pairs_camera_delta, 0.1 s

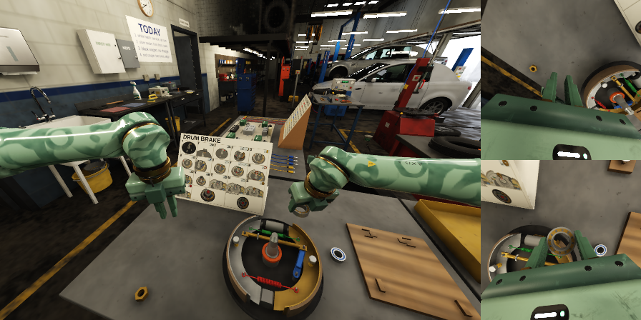R 190 147 502, -3 63 77, 99 -7 10, 52. L -185 134 413, 0 86 52, 97 -12 20, 16. Base. Head 14 31. Camera 1395, 0 -86 -51

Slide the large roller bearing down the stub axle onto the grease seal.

R: position x=-36 y=-7 z=-45 rotation rx=-0.5 ry=-7.0 rz=-3.9 grip=-10 | L: position x=+0 y=+0 z=+0 rotation rx=+0.1 ry=+0.0 rz=+0.0 | base forward=+0 left=+0 turn_left=+0.0
